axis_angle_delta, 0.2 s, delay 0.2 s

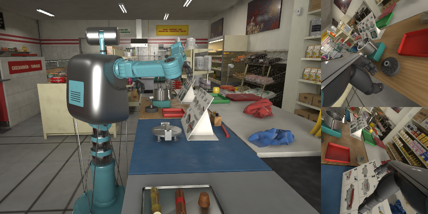R 428 -390 352, 0 0 -100, 100 0 0, 96, tips 15 -12 123, 24 105 124, 6 106 125. L 510 139 192, 0 1 -100, -97 -23 -1, 35, tips 15 -22 124, 23 -72 126, 6 -72 125. Base. Camera -791 -1264 504, 72 65 -23, 67 -74 -1

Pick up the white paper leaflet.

right position: 0.7 -0.9 0.4; rotation: 0.03 0.55 -0.83 5.7; gripper: 8.0; thumb: 0.0 1.2 0.1; index: 0.0 -1.5 0.1; middle: 0.0 -1.2 0.0
left gripper: 3.6; thumb: 0.0 0.0 0.0; index: 0.0 0.0 0.0; middle: 0.0 0.0 0.0
base: 0.0 0.0 0.0
